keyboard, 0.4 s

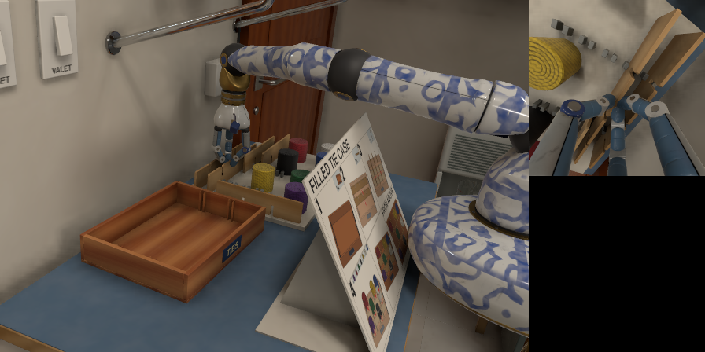R -44 455 1166, 1 100 0, -92 1 39, 0, tips 0 -10 146, 5 4 145, -4 4 145. Base. Camera 1337, 4 39 92, 100 -10 0

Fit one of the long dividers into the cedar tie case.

> r23 w1 z40 middle 0 0 1
